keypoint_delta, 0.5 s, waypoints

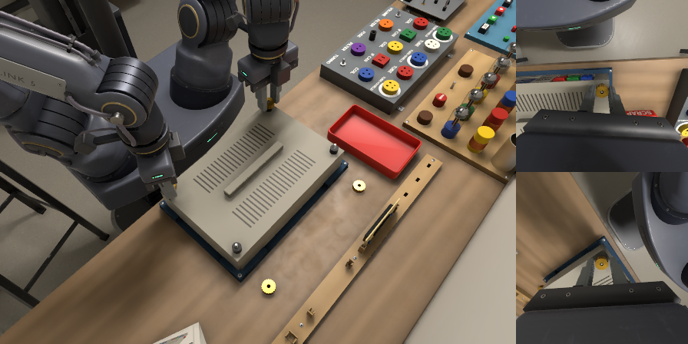R -180 557 342, 0 100 0, -30 0 95, 29. L 3 558 540, 0 100 0, 77 0 64, 23. Base. Camera 639, -3 84 55, 100 3 0

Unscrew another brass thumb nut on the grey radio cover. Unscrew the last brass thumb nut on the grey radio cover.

R500500500498501509503500490 L500501501495499495505499503 B500500500
